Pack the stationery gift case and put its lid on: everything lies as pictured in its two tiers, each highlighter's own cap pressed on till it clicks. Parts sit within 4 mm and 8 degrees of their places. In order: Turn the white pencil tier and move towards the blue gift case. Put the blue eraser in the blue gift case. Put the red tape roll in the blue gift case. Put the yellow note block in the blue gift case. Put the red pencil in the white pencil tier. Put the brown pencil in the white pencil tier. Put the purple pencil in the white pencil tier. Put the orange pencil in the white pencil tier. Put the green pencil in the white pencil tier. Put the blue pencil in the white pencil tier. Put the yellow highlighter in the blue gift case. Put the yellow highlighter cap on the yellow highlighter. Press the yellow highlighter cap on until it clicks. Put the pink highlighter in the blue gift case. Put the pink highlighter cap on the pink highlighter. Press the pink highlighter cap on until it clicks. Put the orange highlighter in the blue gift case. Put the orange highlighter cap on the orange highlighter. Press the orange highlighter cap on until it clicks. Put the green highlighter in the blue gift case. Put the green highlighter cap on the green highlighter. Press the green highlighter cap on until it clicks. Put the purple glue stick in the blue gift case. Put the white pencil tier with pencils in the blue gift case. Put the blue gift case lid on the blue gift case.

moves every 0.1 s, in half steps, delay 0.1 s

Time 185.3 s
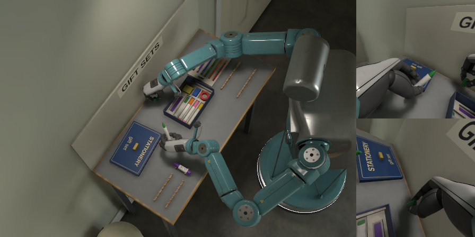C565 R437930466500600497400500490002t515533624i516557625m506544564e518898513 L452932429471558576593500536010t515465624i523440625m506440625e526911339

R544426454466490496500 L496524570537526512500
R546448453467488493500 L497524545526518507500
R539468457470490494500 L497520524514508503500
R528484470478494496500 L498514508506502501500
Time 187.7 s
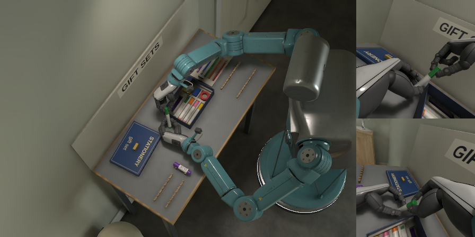C565 R450924450506593465402499480002t515533624i516557625m506544564e521907517 L451939443481532593598502519010t514465624i523441625m506441625e528924346

Rt501508498i501493498
Rt499500500i500500501
Rt500499500i500501500
Rt500498500i500501500
Rt500498500i500502499
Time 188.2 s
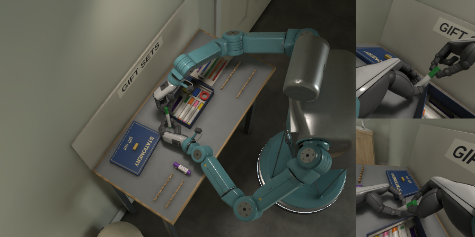C565 R450924450506593465402499480005t515532624i516559626m506544564e521907517 L451939443481532593598502519010t514466624i523441625m506441625e528924346

Rt500498500i499503500
Rt500497500i499504500
hold
Ri500503500m500500501
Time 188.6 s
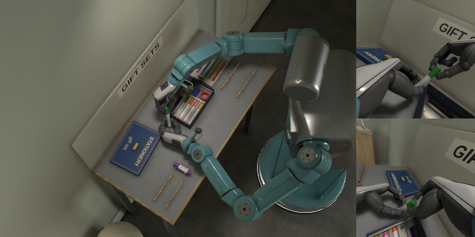C565 R450924450506593465402499481009t515529624i515562625m506544564e521907517 L451938443481532593598502519010t514466624i523441625m506441625e528924346

Rt500501500m500500502
R500494500t500501500i500502500m500499507
R499488503m500500505
R500480507m500500503
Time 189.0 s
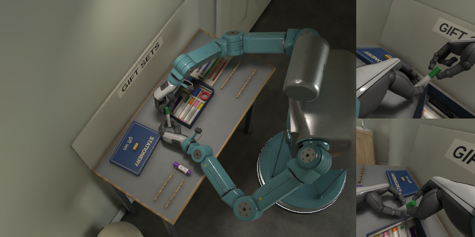C565 R450924450506593465402499480010t515529624i515565625m506543568e521906517 L451938443481532593598502519010t514466624i523441625m506441625e528924346

R498474511m500500502
R494476509m500500502
R491482504 Lt502486496
R483490499502500499500m500500502
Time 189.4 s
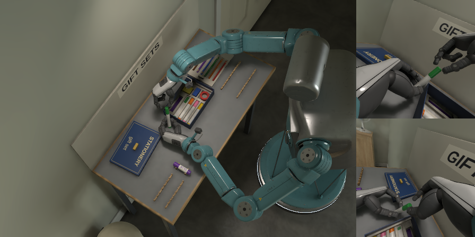C565 R449919452506593465402499480011t515529624i515565626m506543571e521904517 L451938443481532593598502519010t514466624i523441625m506441625e528924346

R476496497m500500502
R477502494503498501500m500500502
R488510493m500500502
R498514494500500500500
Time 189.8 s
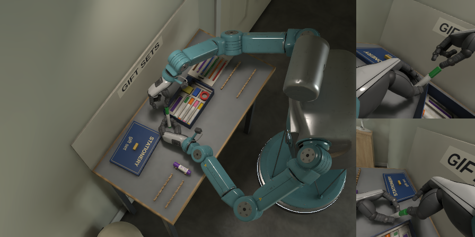C565 R444918451507594466402500480011t515529624i515565626m507543573e519901513 L451938443481532593598502519010t514466624i523441625m506441625e528924346

R501516494
R503522493t500499500
R502528492
R502530492
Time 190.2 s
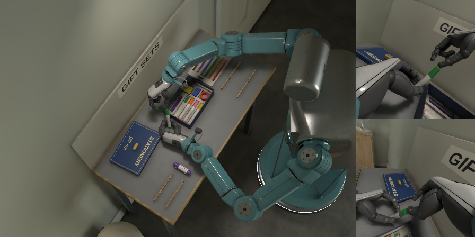C565 R444919450507594466402500480008t516531623i515565625m507543574e519901513 L451939443481532593598502519010t514465624i523440625m506440625e528924346

R503530493t499496502
R502524496
R503514501t498494502
R499504503t498493502
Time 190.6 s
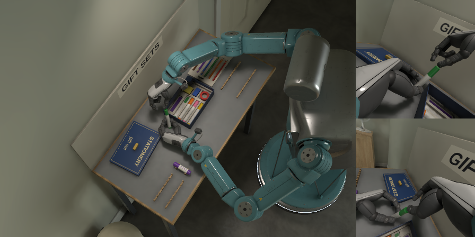C565 R445919450507594466402500480008t516532624i515565625m507543574e519901513 L451939443481532593598502520010t514465624i523440625m506440625e528924346

R499492506t498493502
R498480508
R498470511t499498500
R498474508t501502499
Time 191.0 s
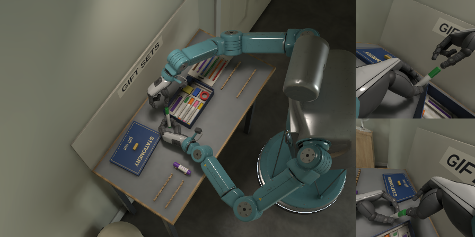C565 R444916452507594466402500480015t514524626i515565625m507543574e519900513 L451938443481532593598502519010t515466624i523441625m506440625e528924346

Rt501504499
hold
hold
R501484509e499486510 L500484500
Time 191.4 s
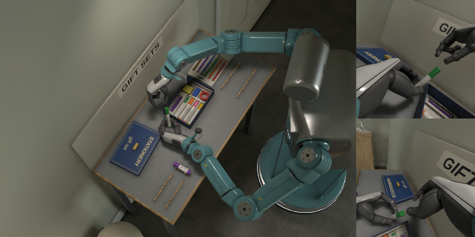C565 R444914452507594466402500480012t515528625i515565625m507543574e519898513 L451938443481532593598502519010t515466624i523441625m506440625e528924346

R501466519 L502468503496504501500
R502442532 L505458511481510501500
R503428541 L508460519467518498500
R503408551 L509466525453524498500e446360509
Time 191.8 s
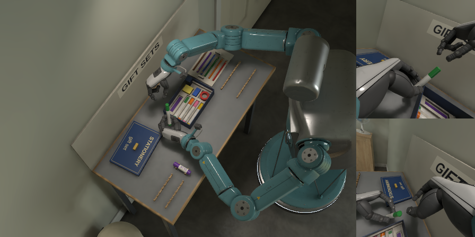C565 R444905457507594466402500480011t515528625i515565625m507543574e518894515 L452932445486540591599503514010t515466624i523441625m506440625e525917345

R504400553 L512472528445528500500e449348529
R503410548 L514476532440530504500e460354548
R504430538 L514480532440530507500e471372565
R502454525 L516484535440530511500e481396573
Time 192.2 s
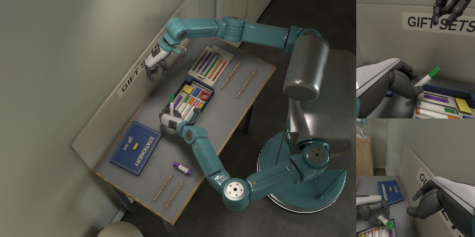C565 R445885468507594466402500480011t515528625i515565625m507543574e519880518 L456928451503576565599506489010t515466624i523441625m506440625e514882354

R501476512 L517488537441532515500
R499492503 L518496538442532517500
L520500537443532519500
L522504536445530522500
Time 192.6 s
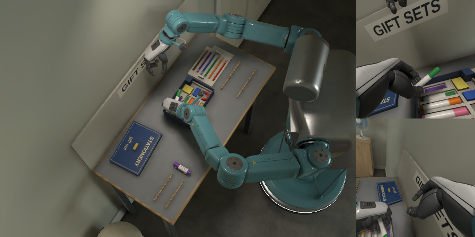C565 R445881470507594466402500480011t515528625i515565625m507543574e519878518 L459927457503596527593508464010t515466624i523441625m506440625e512868370

L520508534450528526500e505464576
L517512529461524524500
L513516523471518517500
L508518512482510509500
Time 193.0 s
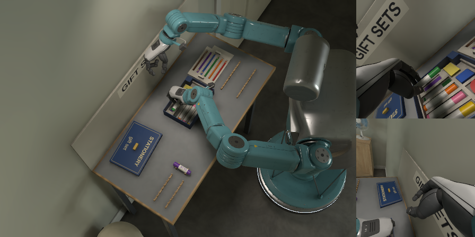C565 R445881470507594466402500480011t515528625i515565625m507543574e519878518 L463930462489599498584508446010t515466624i523441625m506440625e512863383

L503512505492504506500
L501506502
hold
hold
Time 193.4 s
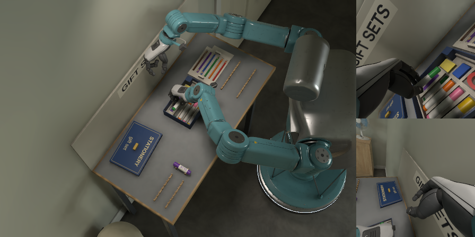C565 R445881470507594466402500480011t515528625i515565625m507543574e519878518 L463932463486599494582508444010t515466624i523441625m506440625e512863385

Lt503486495
hold
hold
L499518498
L498534497501498502500
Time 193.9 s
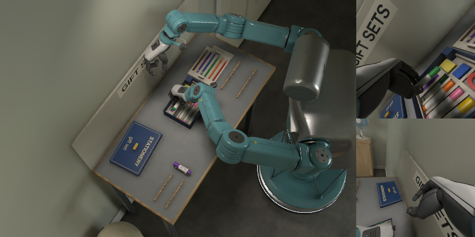C565 R445881470507594466402500480011t515528625i515565625m507543574e519878518 L463932463486599494582508444010t515466624i523441625m506441625e512863385

L498540497
L499536498499498503500
L500532500e492530503
L500526500e493528497
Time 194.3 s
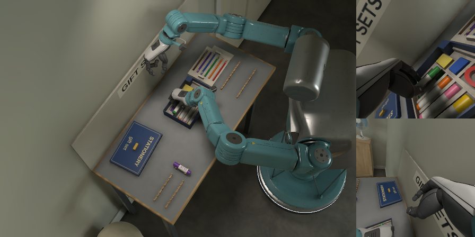C565 R445881470507594466402500480011t515528625i515565625m507543574e519878518 L462940462485599494583509445010t515466624i523441625m506441625e511868386

L499520498e496518498
L500512500e498510501
Le498506501
hold
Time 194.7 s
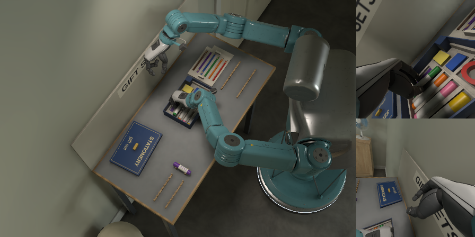C565 R445881470507594466402500480011t515528625i515565625m507543574e519878518 L462944462485599494583509445010t515466624i523441625m506441625e510872386

hold
hold
hold
L498500501t500493498i500503499m500503499
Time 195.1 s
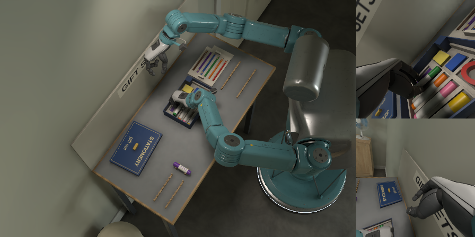C565 R445881470507594466402500480011t515528625i515565625m507543574e519878518 L462943462485599494583509445010t515466624i523441625m506441625e510872386

L497500502t499500500i500501500m500501500
Lt500501500i500499500m500499500
L498498501t500501500i500498500m500498500
L500488500t501501500i500497500m500497500
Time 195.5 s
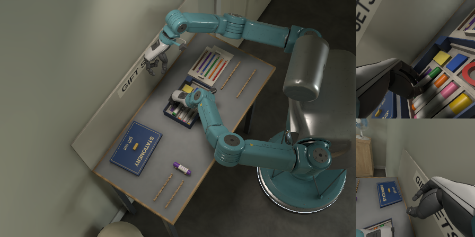C565 R445881470507594466402500480011t515528625i515565625m507543574e519878518 L462943462485599494583509445013t515468625i524440625m506440625e510872386

L500476500
L500460500t500501500i500499500
L500452500t500502500
L500454500
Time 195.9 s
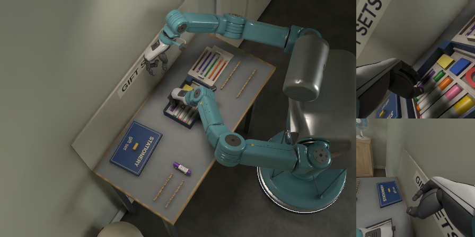C565 R445881470507594466402500480011t515528625i515565625m507543574e519878518 L462937462485599494583509445016t515468624i524437625m506437625e511870385

L500464500i500499500m500499500
L500480500
hold
hold
